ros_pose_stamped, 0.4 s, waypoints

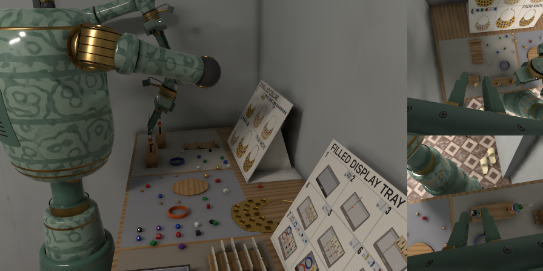R 355 -3 159, -40 29 -87, 59 81 0, 23. L 557 124 408, 19 -34 -92, -86 -50 0, 26. Base. Camera -505 -1140 591, 67 67 -32, 70 -71 -4
right_pose: {position: {x: 0.3547, y: -0.0026, z: 0.1595}, orientation: {x: -0.300, y: -0.918, z: -0.080, w: 0.246}}
right_gripper: {position: 0.0232}
left_pose: {position: {x: 0.5569, y: 0.1242, z: 0.4080}, orientation: {x: 0.850, y: -0.488, z: 0.171, w: 0.100}}
left_gripper: {position: 0.0264}
base: {forward: 0.0000, left: 0.0000, turn_left: 0.000}

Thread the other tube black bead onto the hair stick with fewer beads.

right_pose: {position: {x: 0.4296, y: -0.0307, z: 0.1361}, orientation: {x: -0.495, y: -0.829, z: -0.132, w: 0.222}}
left_pose: {position: {x: 0.5570, y: 0.1241, z: 0.4080}, orientation: {x: 0.850, y: -0.488, z: 0.171, w: 0.100}}
